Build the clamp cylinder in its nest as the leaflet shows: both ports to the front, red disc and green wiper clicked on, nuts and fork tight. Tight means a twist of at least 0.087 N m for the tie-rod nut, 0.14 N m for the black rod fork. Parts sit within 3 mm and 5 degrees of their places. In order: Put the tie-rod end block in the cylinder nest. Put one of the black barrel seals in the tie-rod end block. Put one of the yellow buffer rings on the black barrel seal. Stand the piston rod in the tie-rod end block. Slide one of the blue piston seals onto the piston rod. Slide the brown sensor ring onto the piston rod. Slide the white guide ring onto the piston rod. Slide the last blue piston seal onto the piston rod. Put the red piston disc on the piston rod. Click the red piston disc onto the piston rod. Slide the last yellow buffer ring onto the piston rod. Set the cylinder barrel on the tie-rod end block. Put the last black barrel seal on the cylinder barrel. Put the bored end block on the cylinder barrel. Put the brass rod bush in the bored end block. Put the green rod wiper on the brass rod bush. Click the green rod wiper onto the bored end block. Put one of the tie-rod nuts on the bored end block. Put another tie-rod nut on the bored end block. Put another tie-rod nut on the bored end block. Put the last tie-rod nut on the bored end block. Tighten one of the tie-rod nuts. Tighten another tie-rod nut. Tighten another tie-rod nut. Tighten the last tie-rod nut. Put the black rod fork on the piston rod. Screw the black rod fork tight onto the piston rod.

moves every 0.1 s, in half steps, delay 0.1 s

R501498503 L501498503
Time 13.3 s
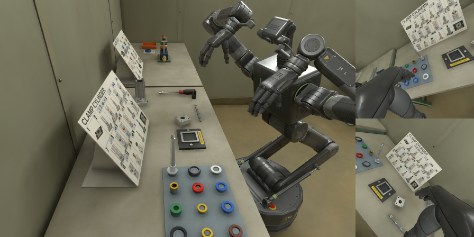C532 R539578497500600500407500463096t515488623i521606624m504606625r487607622l472604602e546551581 L572591421500600500593500537096t515512623i521394624m504394625r487393622l472396602e650580387

R503492503 L503492503
R505480504499500502500e492498494 L505480504499500502500e490496498
R507464505e489490491 L507464505e486488498
R507452505e492478492 L505452504e487476501
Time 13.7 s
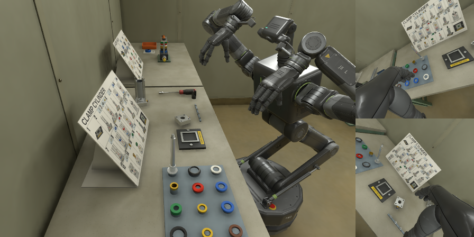C532 R540576497499600500407499463096t515488623i521606624m504606625r487607622l472604602e546551581 L573589421499600500593501537096t515512623i521394624m504394625r487393622l472396602e649580387

R505444504e498470490 L505444504e486466503
R503444503e501466492 L503442503e490462504
R501446503e504464495 L501444503e491460505
R499454502e505464498 L499452502e496462505
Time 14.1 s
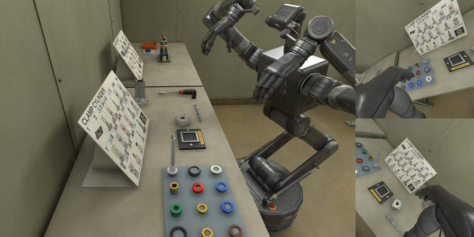C532 R541564497499600500407499463096t515488623i521606624m504606625r487607622l472604602e545545579 L574578422499600500593501537096t515512623i521394624m504394625r487393622l472396602e646574387

R499456502e507462499 L499454502e498462506
R501456503e506464501 L500456504e498464506
R501458503e506466501 L500458504e500464504
R501460503e504466500 L499460502e498468504
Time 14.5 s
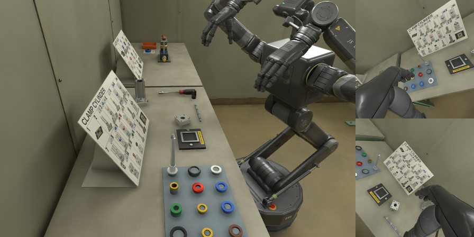C532 R541555497499600500407499463096t515488623i521606624m504606625r487607622l472604602e547537579 L573569422499600500593501537096t515512623i521394624m504394625r487393622l472396602e646566388

R499458502e504464500 L499456502e498466506
R499454502e506460501 L499454502e498464506
R498456504e504462500 L499456502e496464505
R498458504e504464500 L499456502e493468506
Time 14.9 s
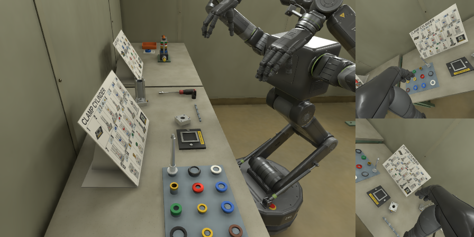C532 R540547497499600500407500463096t515488623i521606624m504606625r487607622l472604602e548530578 L573560421499600500593500537096t515512623i521394624m504394625r487393622l472396602e645559389

R497462501e503466499 L499458502e491470505
R497472501e499472497 L498470504e494478504
Re496488498 L498486504e490494502
R499496502501500498500 L499496502501500498500e488504502
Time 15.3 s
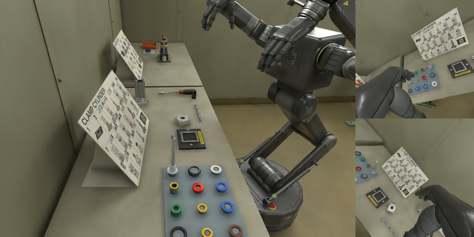C532 R540540497499600500407500463096t515488623i521606624m504606625r487607622l472604602e548523578 L573554421499600500593500537096t515512623i521394624m504394625r487393622l472396602e644553390

hold
hold
hold
hold
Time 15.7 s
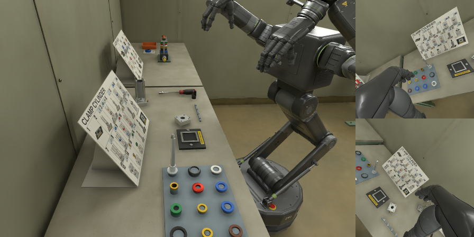C532 R539541497500600501407501463096t515488623i521606624m504606625r487607622l472604602e548523578 L572554421500600501593499537096t515512623i521394624m504394625r487393622l472396602e643554390

B500501499
B501506496
B504516489
B506527482
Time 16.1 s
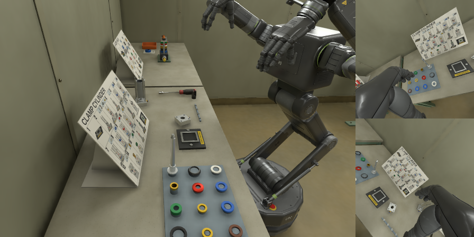C532 R539541497500600500407500463096t515488623i521606624m504606625r487607622l472604602e548523577 L572553421500600500593500536096t515512623i521394624m504394625r487393622l472396602e642554390

B508537476
B510545470
B513552465
B514555463
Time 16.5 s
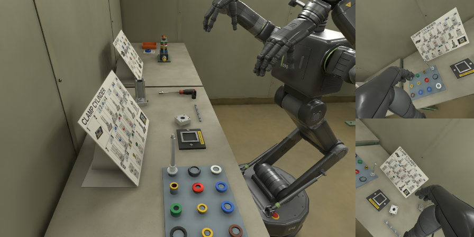C532 R540540487500600500404500471096t515488623i521606624m504606625r487607622l472604602e555523568 L567554409500600501596500529096t515512623i521394624m504394625r487393622l472396602e635554375

B514557462
R498498504 B514557462
B513555463
B512551466
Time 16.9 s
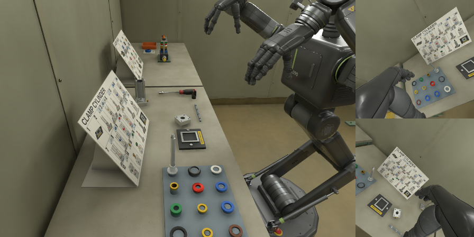C532 R539540474500600501402501482096t515488623i521606624m504606625r487607622l472604602e563523554 L557554393500600501598499518096t515512623i521394624m504394625r487393622l472396602e621554352

B510544470
B508536476
B506527482
B504516489
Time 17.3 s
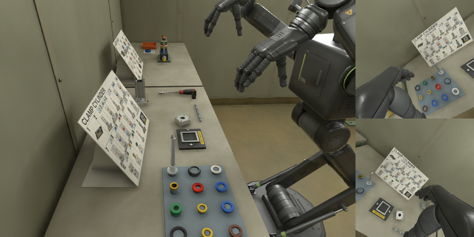C532 R538540465500600501400501490096t515488623i521606624m504606625r487607622l472604602e569523542 L548554382501600501600499509096t515512623i521394624m504394625r487393622l472396602e608554335

hold
hold
hold
hold
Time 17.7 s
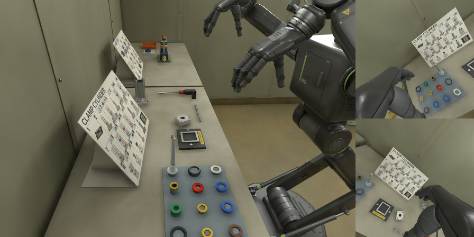C532 R538540465500600500400501492096t515488623i521606624m504606625r487607622l472604602e570523540 L547553382500600500600500508096t515512623i521394624m504394625r487393622l472396602e604553332

hold
hold
hold
hold
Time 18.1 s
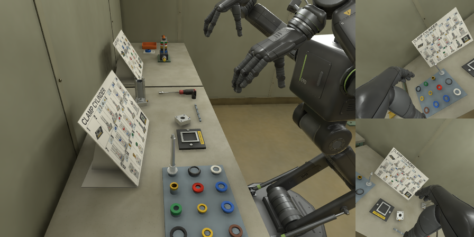C532 R538540464501600501400501492096t515488623i521606624m504606625r487607622l472604602e570523539 L547554381500600501600499508096t515512623i521394624m504394625r487393622l472396602e605554332

hold
R503498503
Rr500497501 L502498501
Ri501500500m501500500r500476499l501488505
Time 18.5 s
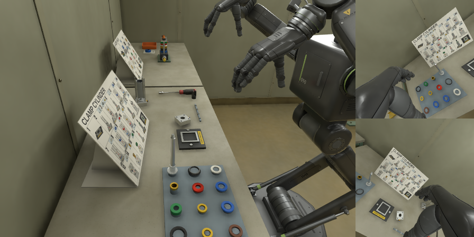C532 R538540464500600500400500492096t515488623i521606624m504606625r487607622l472604602e570523539 L547554382500600501600500508096t515512623i521394624m504394625r487393622l472396602e605554332

Ri502500500m502500500r501442481l505457504
Rr502439455l507437481
Ri502500500r502460450l506449455
Rl502476457
